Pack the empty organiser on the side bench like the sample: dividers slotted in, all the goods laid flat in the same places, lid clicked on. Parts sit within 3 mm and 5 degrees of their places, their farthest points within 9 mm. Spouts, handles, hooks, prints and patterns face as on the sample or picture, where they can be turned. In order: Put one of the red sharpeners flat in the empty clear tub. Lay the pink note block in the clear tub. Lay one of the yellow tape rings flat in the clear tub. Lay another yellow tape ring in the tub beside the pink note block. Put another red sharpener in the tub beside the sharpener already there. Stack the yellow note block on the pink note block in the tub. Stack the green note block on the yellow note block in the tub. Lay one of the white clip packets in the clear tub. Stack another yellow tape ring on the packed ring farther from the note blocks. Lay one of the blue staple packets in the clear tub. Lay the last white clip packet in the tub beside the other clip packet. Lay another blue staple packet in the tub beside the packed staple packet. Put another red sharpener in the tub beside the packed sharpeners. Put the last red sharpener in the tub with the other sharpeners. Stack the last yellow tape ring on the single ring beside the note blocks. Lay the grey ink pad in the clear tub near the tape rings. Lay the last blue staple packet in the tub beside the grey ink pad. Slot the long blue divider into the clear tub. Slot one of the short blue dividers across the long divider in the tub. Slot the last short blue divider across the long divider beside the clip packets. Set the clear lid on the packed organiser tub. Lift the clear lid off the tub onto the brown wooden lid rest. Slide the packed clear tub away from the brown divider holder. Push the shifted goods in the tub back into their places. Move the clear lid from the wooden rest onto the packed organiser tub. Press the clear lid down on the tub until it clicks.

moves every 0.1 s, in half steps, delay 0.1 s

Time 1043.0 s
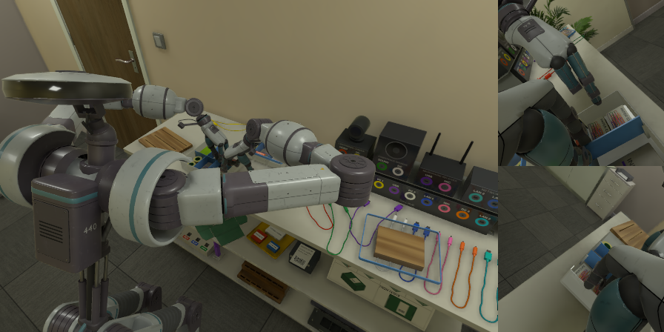C541 R479719494507600498406507533072t521495653i521621654m509554593e563644399 L456720524504600498416504555000t522453653i530433655m506432654e326643532

Ri501499501 L500500500t500503500i500497500m500497500
Lt500507500i500491500m500493500
Li500493500
Lt500503500
hold
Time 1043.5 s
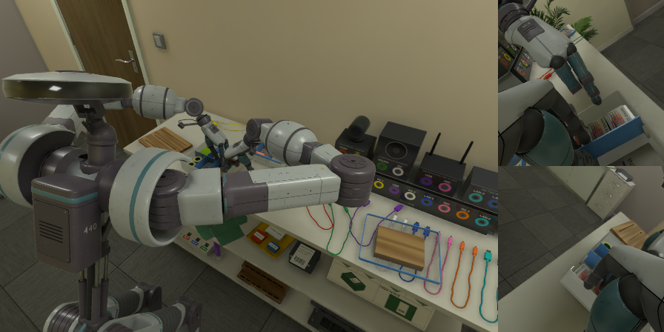C541 R479719494507600498406507533072t521495653i522621655m509554593e563644399 L456720524504600498416504555012t521459653i530426655m506426654e326643532

hold
Ri501499500
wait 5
L499502502
Ri500499501
L500502500
hold
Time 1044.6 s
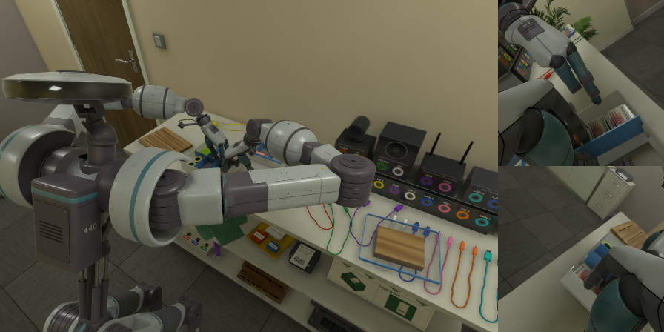C541 R479719494507600498406507533071t521495653i521621655m509554593e563644399 L456720525504600498416504555014t521459653i530425655m506425654e326643532

hold
hold
Ri501499500 L499496502t500503500i500497500m500497500
L500492500t500507500i500493500m500493500
L500484500t500510500i500490500m500490500
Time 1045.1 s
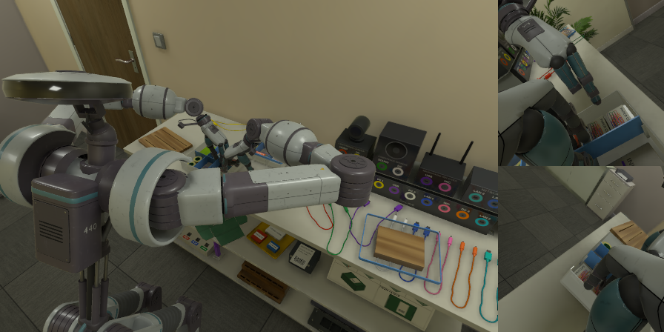C541 R479719494507600498406507533071t521495653i521620655m509554593e563644399 L456720525504600498416504555016t521460653i530423655m506423654e326643532

L500476500500498500500t500511500i500489500m500489500
L500472500500492500500t500510500i500491500m500491500
L500474500500484500500m500494500e490468499
L500486500499466502500
